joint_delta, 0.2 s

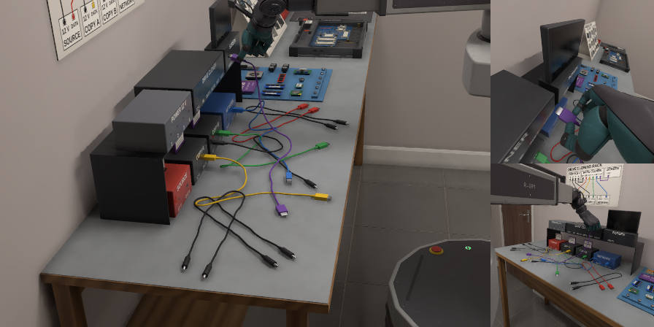R joints -30 91 137 -35 -79 117, 702 253 218, 37 24 -90, 27 -95 -15, 0, tips 18 33 105, 18 63 104, 7 32 69, -8 29 63, -17 31 56. Torso joints 697. Base. Camera -21 1781 777, 38 -80 -46, -91 -41 -4

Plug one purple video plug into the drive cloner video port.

R507481508513518497500t502517490i503488494m500500500r500501500l501500500 B500500500
